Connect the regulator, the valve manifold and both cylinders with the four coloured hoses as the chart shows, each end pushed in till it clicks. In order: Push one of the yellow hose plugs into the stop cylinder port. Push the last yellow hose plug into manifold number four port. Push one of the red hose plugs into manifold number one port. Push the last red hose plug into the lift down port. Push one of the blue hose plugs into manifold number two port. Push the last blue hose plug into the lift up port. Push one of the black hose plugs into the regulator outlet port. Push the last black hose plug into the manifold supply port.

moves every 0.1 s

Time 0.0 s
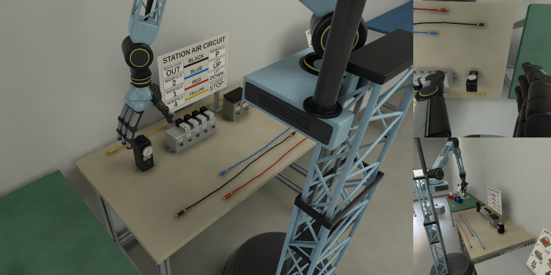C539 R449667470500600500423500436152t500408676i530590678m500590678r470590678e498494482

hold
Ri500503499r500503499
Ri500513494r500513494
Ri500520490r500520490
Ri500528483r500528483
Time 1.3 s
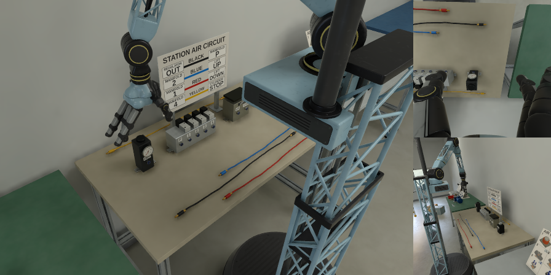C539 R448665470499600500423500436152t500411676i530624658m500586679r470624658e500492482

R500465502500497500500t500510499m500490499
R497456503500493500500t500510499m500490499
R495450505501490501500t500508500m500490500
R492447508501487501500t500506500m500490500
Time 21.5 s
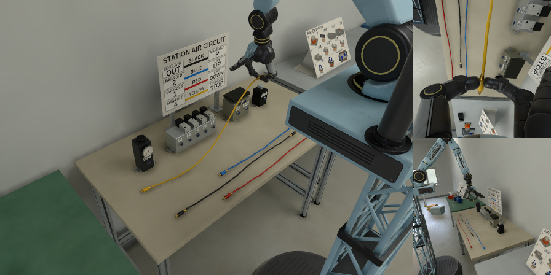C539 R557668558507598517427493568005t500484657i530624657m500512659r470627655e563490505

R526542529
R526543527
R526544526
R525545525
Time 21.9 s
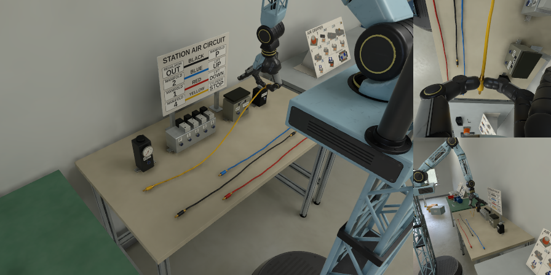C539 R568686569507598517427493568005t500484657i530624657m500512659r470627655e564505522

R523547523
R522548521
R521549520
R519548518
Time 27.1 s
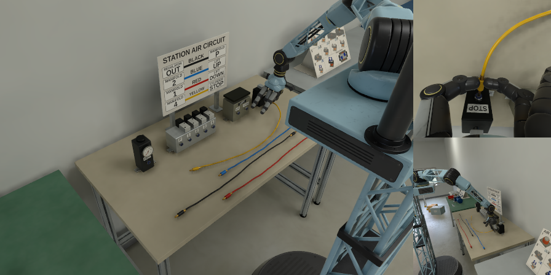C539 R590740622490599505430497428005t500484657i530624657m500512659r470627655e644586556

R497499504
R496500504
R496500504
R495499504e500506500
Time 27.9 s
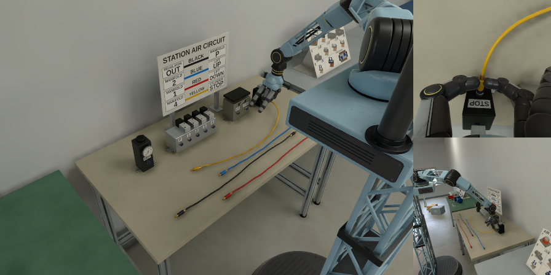C539 R587740625490599505430497429005t500484657i530624657m500512659r470627655e642589556

R493498506
R492498507
R491498507
R492498507
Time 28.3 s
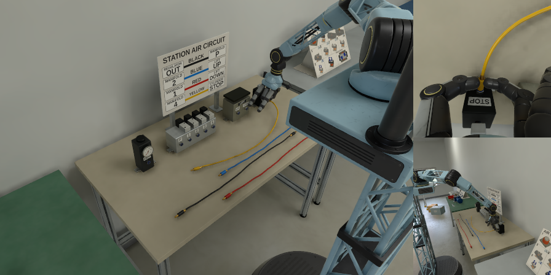C539 R586740627490599505430497429005t500484657i530624657m500512659r470627655e641589556

hold
hold
R495499503
R497499502
R499500500
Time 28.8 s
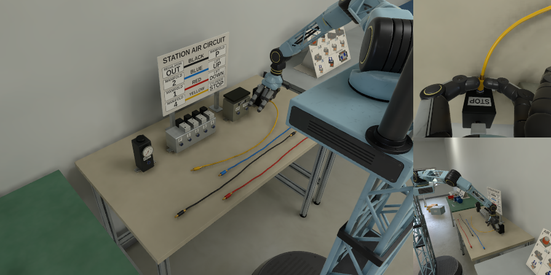C539 R586740627490599506430497429005t500484657i530624657m500512659r470627655e641589556

R500500498
R500500498
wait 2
R500500498
hold
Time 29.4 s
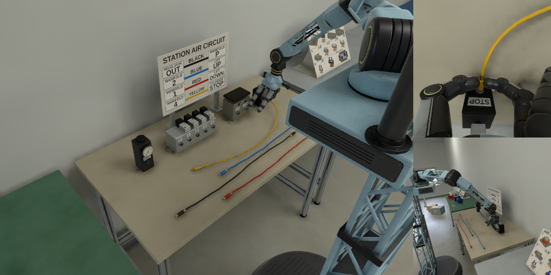C539 R586740626490599506430497429005t500484657i530624657m500512659r470627655e641589556

hold
R500500499t500509495i500501500m500486492
R499500499t500499500m500499500
Rm500500501
Ri500500501m500501500
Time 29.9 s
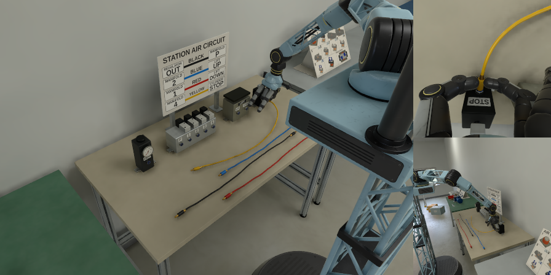C539 R586740626490599506430497428008t500482657i530624657m500513660r470627655e641589556

Rt500500499i500501500
R500500500t500499499i500499501m500501499
R501494498t500496499m500504499
R501487495t500496500m500505500
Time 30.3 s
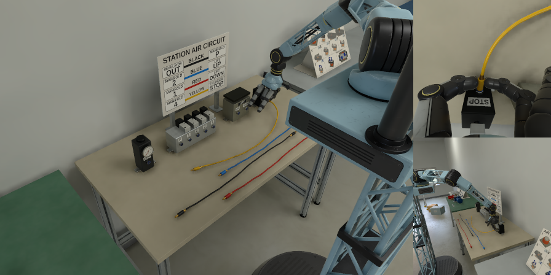C539 R586740626490599505430497428010t500481657i530624658m500514659r470627655e641588556

R499480488i500501499m500504500
R496478479t500499501m500502501r500499501
R490478468t500501501m500501501r500499502e501463499
R484481458t500501501m500501501e494463500
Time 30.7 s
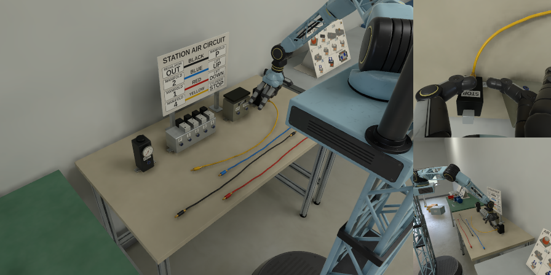C539 R585731618490599506430497428018t500478657i530624657m500518659r470627655e642576556

R478486452e486464500
R474490451
R472495450499496500500
R470496451499491500500
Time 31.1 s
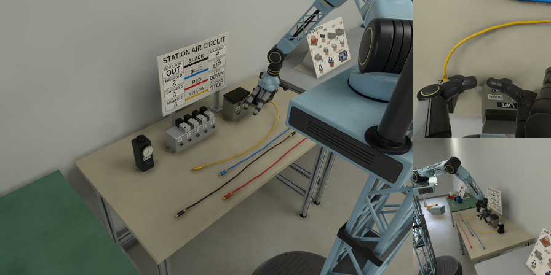C539 R576727601490599506430497428017t500478658i530625657m500519660r470624658e632561557

R469498452499488500500e466482501
R468498452500487500500e464484500
R467500453500485501500e461487499
R466501454500485501500e458489498
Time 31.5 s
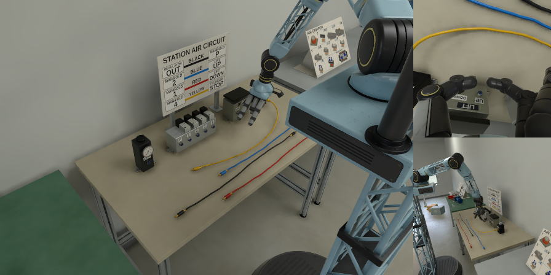C539 R563726582489599505443498418017t500478658i530625657m500519660r470624658e617554557

R465501455500485500500e457491497
R464501455500484500500e457494496
R464502455500484500500e462498496
R463502456500484501500e469504497
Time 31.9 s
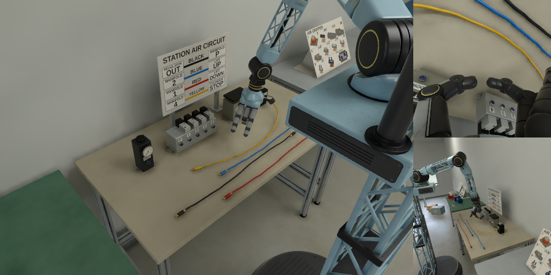C539 R546727562487599502466498406017t500478658i530625657m500519660r470624658e599551555

R463503456499484501500e472506497
R462503457499483501500e469507496
R462504457500483500500e469509496
R461504458500483501500e466509494
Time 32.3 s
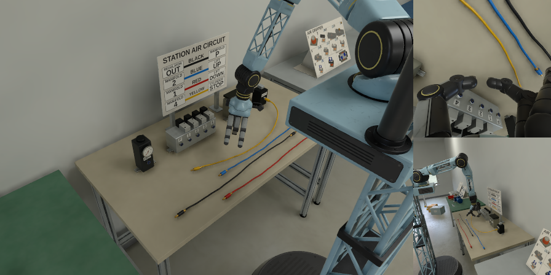C539 R533728547486599499486497401017t500478658i530625657m500519660r470624658e587554554

R461505458500483501500e463509492
R460504459500483501500e459508489
R460505459500483501500e457507487
R460506460500483501500e453507483
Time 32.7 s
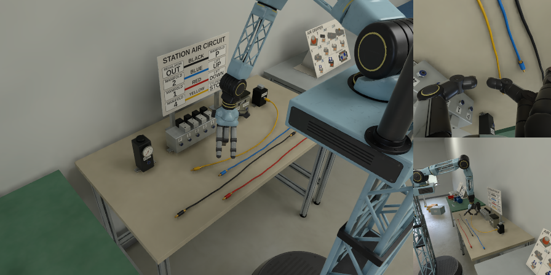C539 R517730530486599496510498400017t500478658i530625657m500519660r470624658e571557550

R461507461500482501500e453507481
R462507464500482501500e454507479
R466507468499483501500e457506478
R470507472499484501500e461506478
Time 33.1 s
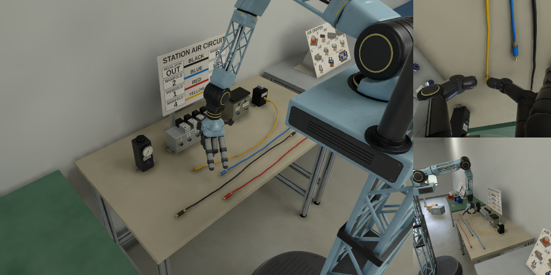C539 R501733515486599493534498406017t500478658i530625657m500519660r470624658e552560542

R474508476500486501500e471507483
R478508480500487501500e478509487
R485509486499490500500
R490509492499492500500
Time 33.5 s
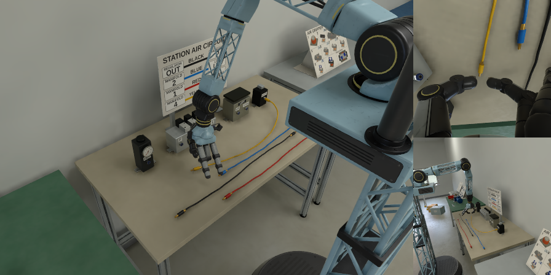C539 R490736505487599489553497415017t500478658i530625657m500519660r470624658e542563536

R495506497
hold
hold
R500500500
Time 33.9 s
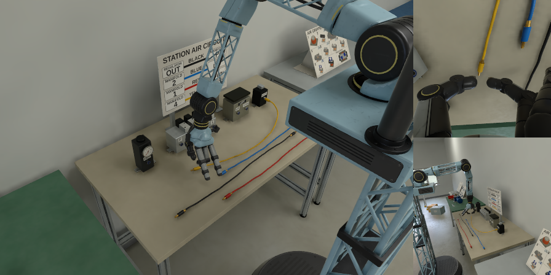C539 R489738504488599488556497417017t500478658i530625657m500519660r470624658e541565536

hold
R502504501
R505512502500500501500
R506520503
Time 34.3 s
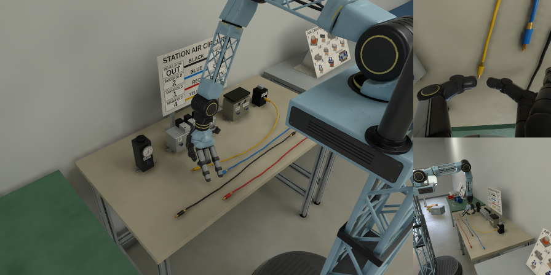C539 R490741504487598488556497417017t500478658i530625657m500519660r470624658e541567536

R505525503
R503523502
R501517500e501517502
R500510500e502511502
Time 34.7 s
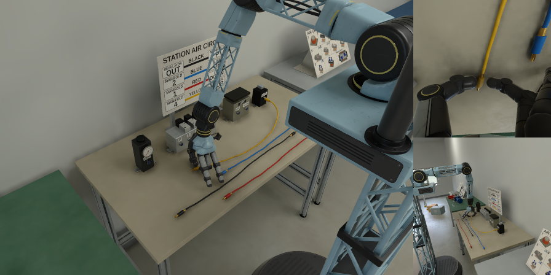C539 R491750505487598488556497417017t500478658i530625657m500519660r470624658e540575536

R500506500e501506501
R499504501
hold
R500502500
hold
